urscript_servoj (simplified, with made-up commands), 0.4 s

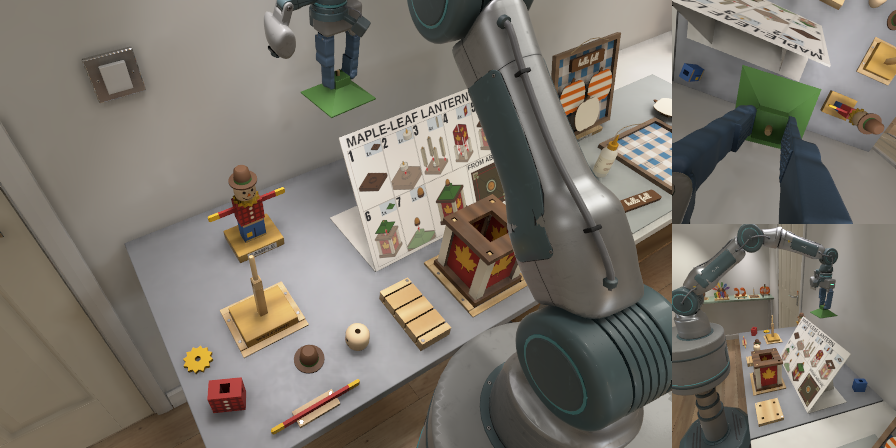R joints 13 45 60 0 74 -11, 707 -158 332, 1 0 -100, 4 100 0, 35. Torso joints 262. Base. Camera 0 367 852, 54 -41 -73, -61 -79 -1
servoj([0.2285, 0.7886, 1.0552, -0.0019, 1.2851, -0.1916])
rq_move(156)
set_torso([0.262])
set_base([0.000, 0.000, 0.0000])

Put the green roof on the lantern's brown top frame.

servoj([0.3155, 0.5220, 1.4547, -0.0028, 1.1523, -0.2530])
rq_move(178)
